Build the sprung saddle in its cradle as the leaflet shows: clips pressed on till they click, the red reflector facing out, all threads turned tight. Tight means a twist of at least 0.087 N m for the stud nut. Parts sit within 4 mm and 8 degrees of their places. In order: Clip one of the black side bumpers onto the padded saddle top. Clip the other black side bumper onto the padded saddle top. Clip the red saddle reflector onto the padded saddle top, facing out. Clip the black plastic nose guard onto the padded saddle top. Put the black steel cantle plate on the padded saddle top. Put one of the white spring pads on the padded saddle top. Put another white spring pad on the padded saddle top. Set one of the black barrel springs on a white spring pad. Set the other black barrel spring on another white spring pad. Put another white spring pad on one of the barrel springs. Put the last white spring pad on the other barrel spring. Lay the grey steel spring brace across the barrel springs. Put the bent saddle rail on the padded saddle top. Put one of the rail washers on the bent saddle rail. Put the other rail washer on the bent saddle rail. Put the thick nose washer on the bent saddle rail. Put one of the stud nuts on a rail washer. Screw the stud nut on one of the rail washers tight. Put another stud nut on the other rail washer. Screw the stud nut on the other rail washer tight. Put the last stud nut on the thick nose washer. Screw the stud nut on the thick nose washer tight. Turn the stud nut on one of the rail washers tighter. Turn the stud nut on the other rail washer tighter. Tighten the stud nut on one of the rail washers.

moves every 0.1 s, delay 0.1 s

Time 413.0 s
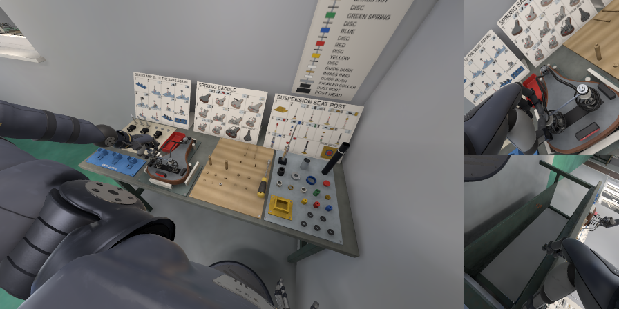C549 R559687247552530580415522548096t515488623i521606624m504606625r487607622l472604602e534609147 L411632367500600500464500407001t517466606i520445608m507455563r490458556l478459551e384525295 E532549

L500499500t501497498i500503498e492510490
L501500499499498499500t500501500i500499500r500501500e489516485
L500500499500494500500t500502500i501498500r500501500e488519482
L500500500500491500500t500503500i501496500
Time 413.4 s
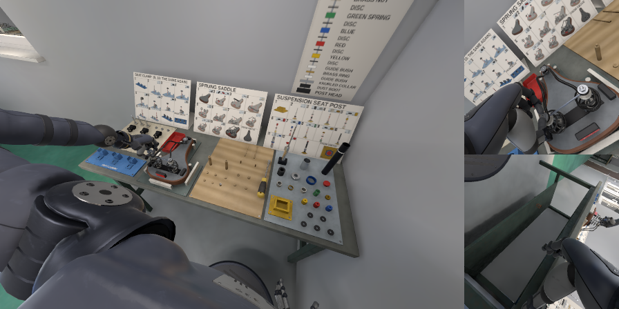C549 R559687247552530580415522548096t515488623i521606624m504606625r487607622l472604602e535609147 L411633367500600500467500406002t517466606i520444608m507455563r490458556l478459551e380531289 E532549

L500499500500490501500t500502500i500496500m500500501
L500500500500490501500t500499500i499496500m500501505r500502503l501502502
L500499500500490500500i498498500m500502507r500501506l500502505
L500499500500491500500m500502508
